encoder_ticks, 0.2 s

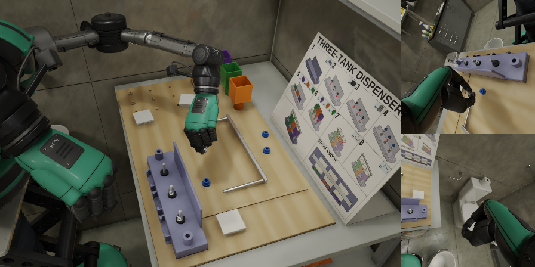R joints 132 74 -72 141 99 -115 88, 312 -237 321, 0 1 -100, 90 -44 -1, 0, tips 16 37 123, 17 49 125, 7 44 68, -10 41 61, -22 40 55. L joints 88 40 -77 88 115 -75 -82, 508 63 112, 22 -12 -97, 53 85 1, 2, tips 16 -33 124, 16 -57 126, 6 -44 66, -10 -41 58, -22 -41 53. Torso joints 232. Base. Camera 413 -546 729, 10 73 -68, 99 -14 0
3555,2891,1228,3654,3172,738,3050,0,16,37,123,17,49,125,7,44,68,-10,41,61,-22,40,55,3052,2504,1170,3055,3355,1194,1112,2,16,-33,124,16,-57,126,6,-44,66,-10,-41,58,-22,-41,53,232,0,0,2048

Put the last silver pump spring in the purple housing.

3555,2891,1228,3654,3171,738,3050,0,16,39,122,17,50,125,7,44,69,-10,41,61,-21,40,55,3074,2568,1181,3192,3377,1197,1182,0,16,-40,122,17,-49,123,6,-44,65,-10,-41,58,-21,-41,53,231,0,0,2048
